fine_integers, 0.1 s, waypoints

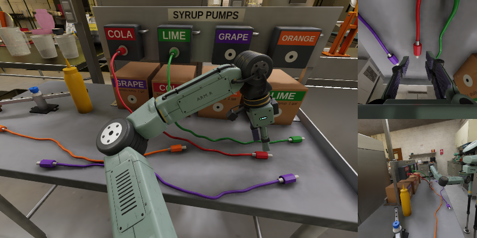R 676 -138 79, 6 -37 -93, 98 18 0, 40. Camera 241 22 429, 79 20 -57, 25 -97 0
67583,-13838,7935,18156,21722,-3537,3988

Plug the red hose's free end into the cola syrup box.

67577,-13842,6566,18129,21738,-3493,3987
